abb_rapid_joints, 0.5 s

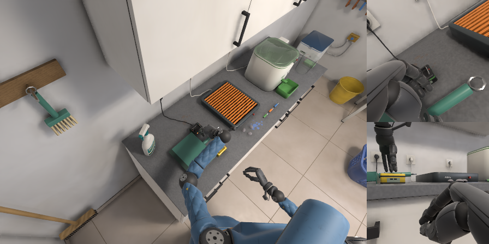R joints 7 25 -39 95 -142 -2 -159, 471 -44 173, 34 74 -58, 85 1 52, 0, tips 16 40 123, 24 51 124, 6 50 124, -13 51 121. L joints 61 19 -51 79 15 -94 83, 662 196 309, 9 -9 -99, -72 -69 0, 44, tips 17 -15 124, 26 -76 125, 6 -75 125, -15 -76 121. Torso joints 347. Camera 74 376 1405, 53 0 -85, 3 -100 3
T_ROB_R: MoveAbsJ [6.7,24.7,-38.9,94.7,-142.2,-1.5,-158.6], vmax, fine, tool0;
T_ROB_R: g_MoveTo 0.0;
T_ROB_R: Set_thumb [16.0,40.2,123.2];
T_ROB_R: Set_index [23.9,51.3,124.4];
T_ROB_R: Set_middle [5.6,50.1,124.2];
T_ROB_R: Set_ring [-13.0,51.5,121.2];
T_ROB_L: MoveAbsJ [61.1,19.3,-51.0,79.0,14.9,-94.2,82.9], vmax, fine, tool0;
T_ROB_L: g_MoveTo 43.8;
T_ROB_L: Set_thumb [17.0,-15.5,123.8];
T_ROB_L: Set_index [26.2,-76.2,125.0];
T_ROB_L: Set_middle [5.6,-75.4,124.8];
T_ROB_L: Set_ring [-15.2,-75.6,121.0];
Set_torso [346.9];

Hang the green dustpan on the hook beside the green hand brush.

T_ROB_R: Set_thumb [16.6,43.5,122.2];
T_ROB_R: Set_index [23.7,50.1,124.3];
T_ROB_R: Set_middle [5.6,49.9,123.3];
T_ROB_R: Set_ring [-13.5,51.9,121.2];
T_ROB_L: MoveAbsJ [58.8,19.3,-51.5,77.9,13.6,-91.6,83.8], vmax, fine, tool0;
T_ROB_L: g_MoveTo 25.5;
T_ROB_L: Set_thumb [17.1,-24.0,123.9];
T_ROB_L: Set_index [24.6,-63.8,125.1];
T_ROB_L: Set_middle [5.6,-65.7,124.8];
T_ROB_L: Set_ring [-14.7,-65.9,121.0];
